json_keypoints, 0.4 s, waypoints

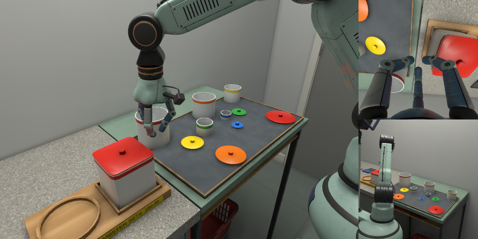R 412 366 1079, 3 0 -100, 40 92 1, 20, tips 0 -18 146, 16 9 146, -16 9 147. Base. Camera -29 671 1393, 65 -59 -48, -68 -73 -3
{"arm": {"points": [408.0, 365.9, 1199.1, 403.5, 347.0, 1079.0, 419.6, 384.0, 1079.3], "thumb": [0.0, -18.3, 146.2], "index": [15.5, 9.2, 146.2], "middle": [-15.8, 9.2, 146.6]}, "base": [0.0, 0.0, 0.000]}

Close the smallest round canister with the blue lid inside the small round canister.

{"arm": {"points": [412.5, 217.7, 1163.9, 403.8, 199.7, 1043.8, 425.2, 234.9, 1044.0], "thumb": [0.0, -18.5, 146.3], "index": [15.3, 8.9, 146.2], "middle": [-16.2, 9.5, 146.8]}, "base": [-0.2, -0.1, 0.000]}
